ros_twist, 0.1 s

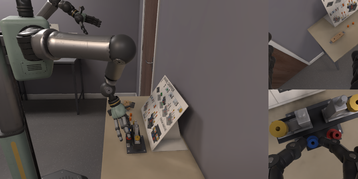R 422 -346 90, 33 -34 -88, -61 -79 7, 18, tips 0 -19 145, 23 79 144, 0 16 147, -23 79 144. L 449 309 527, 61 -56 -56, -79 -48 -38, 126, tips 0 76 145, 23 -74 147, 0 -74 147, -23 -74 147. Camera 77 -1025 657, 44 80 -41, 88 -47 3

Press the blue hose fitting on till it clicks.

right_twist: {linear: {x: 0.000, y: 0.000, z: 0.000}, angular: {x: 0.00, y: 0.00, z: 0.00}}
right_gripper: {position: 0.021}
right_thumb: {thumb_x: 0.000, thumb_y: 0.000, thumb_z: 0.000}
right_index: {index_x: 0.000, index_y: 0.078, index_z: -0.044}
right_middle: {middle_x: 0.000, middle_y: 0.000, middle_z: 0.000}
right_ring: {ring_x: 0.000, ring_y: 0.078, ring_z: -0.044}
left_twist: {linear: {x: 0.000, y: 0.000, z: 0.000}, angular: {x: 0.00, y: 0.00, z: 0.00}}
left_gripper: {position: 0.126}
left_thumb: {thumb_x: 0.000, thumb_y: 0.000, thumb_z: 0.000}
left_index: {index_x: 0.000, index_y: 0.000, index_z: 0.000}
left_middle: {middle_x: 0.000, middle_y: 0.000, middle_z: 0.000}
left_ring: {ring_x: 0.000, ring_y: 0.000, ring_z: 0.000}
